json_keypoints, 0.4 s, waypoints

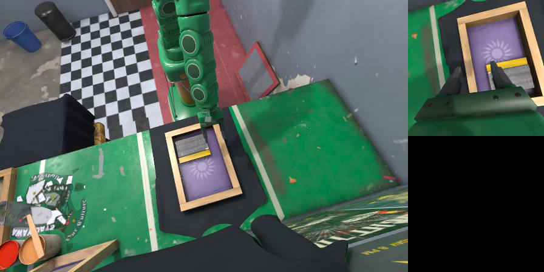R 659 41 152, 57 -3 -82, -3 -100 1, 64. Camera 962 -19 911, -39 2 -92, 26 96 -9
{"arm": {"points": [590.6, 43.7, 250.3, 660.6, 82.6, 151.5, 658.0, -1.3, 152.4]}}

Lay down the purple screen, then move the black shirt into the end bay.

{"arm": {"points": [594.4, 64.3, 242.8, 666.0, 105.6, 146.2, 665.7, 21.6, 146.5]}}
